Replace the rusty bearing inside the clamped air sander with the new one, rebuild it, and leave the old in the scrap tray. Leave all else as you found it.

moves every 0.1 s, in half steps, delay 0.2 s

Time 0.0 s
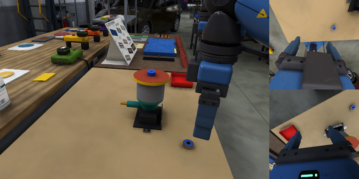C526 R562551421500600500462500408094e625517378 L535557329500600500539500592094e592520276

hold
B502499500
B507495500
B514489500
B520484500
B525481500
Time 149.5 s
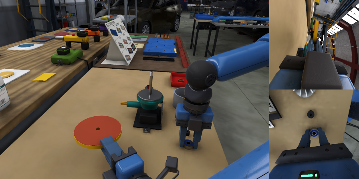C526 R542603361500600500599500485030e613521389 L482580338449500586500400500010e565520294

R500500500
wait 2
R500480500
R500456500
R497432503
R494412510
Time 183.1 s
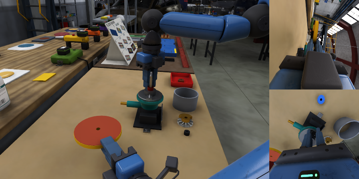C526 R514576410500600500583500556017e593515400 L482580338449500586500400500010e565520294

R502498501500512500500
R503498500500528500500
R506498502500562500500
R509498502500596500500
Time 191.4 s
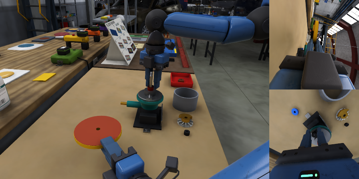C526 R517576410500600500586500448024e596516400 L483580338449500586500400500010e565520294

R492498501500388500500
R491498498500394500488
R495500496500424500500
R498500499500460500500
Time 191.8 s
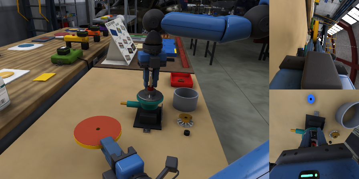C526 R515576411500600500595500530024e594516400 L482580338449500586500400500010e565520294

R500498500500494500500
R502498501500524500500
R506498502500562500500
R509498502500596500500
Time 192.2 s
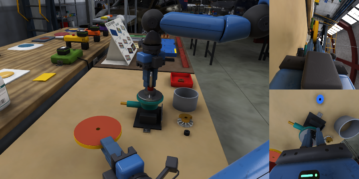C526 R514576411500600500586500551017e593515400 L482580338449500586500400500010e565520294

R510498501500610500500
R510498498500612500500
R508498497500612500500
R510498495500606500510
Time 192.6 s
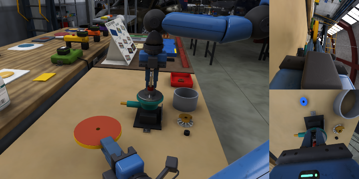C526 R516576411500600500598500481017e595516400 L482580338449500586500400500010e565520294

R505498497500576500507
R503498497500538500500
R501498498500506500500
R499498502500478500500
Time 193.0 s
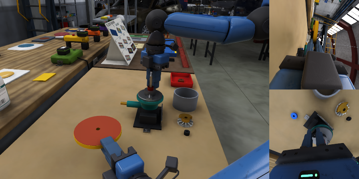C526 R517576410500600500566500425017e597517400 L482580338449500586500400500010e565520294

R496500505500438500500
R493500505500404500500
R492500503500390500500
R492500501500388500500
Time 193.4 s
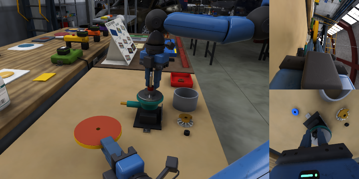C526 R517576411500600500585500448024e596516400 L483580338449500586500400500010e565520294

R493500499500388500500
R493498499500394500488
R494498498500424500500
R497500497500460500500
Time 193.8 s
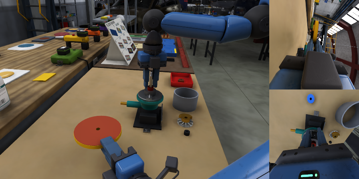C526 R515576411500600500595500530024e594516400 L482580338449500586500400500010e565520294

R500500500500494500500
R502498501500524500500
R506498502500562500500
R509498502500596500500
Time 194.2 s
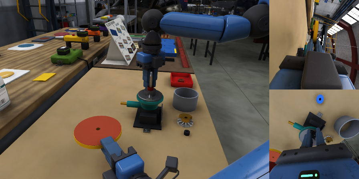C526 R514576411500600500586500551017e593515400 L482580338449500586500400500010e565520294

R510498501500610500494
R510498498500612500500
R508498497500612500500
R510498495500606500510
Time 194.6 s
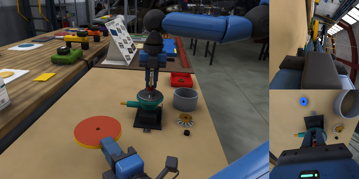C526 R516576411500600500598500481017e595516400 L482580338449500586500400500010e565520294

R505498497500576500507
R503498497500540500500
R501498498500506500500
R502500501500476500500
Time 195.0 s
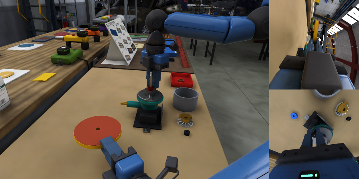C526 R517576410500600500565500424020e597517400 L482580338449500586500400500010e565520294

R496500505500438500500
R493500505500404500500
R492500503500390500500
R490500502500388500500
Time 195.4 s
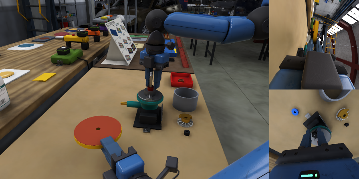C526 R517576411500600500586500448024e596516400 L483580338449500586500400500010e565520294

R490498499500388500500
R493498496500394500488
R497500497500424500500
R497500500500458500500
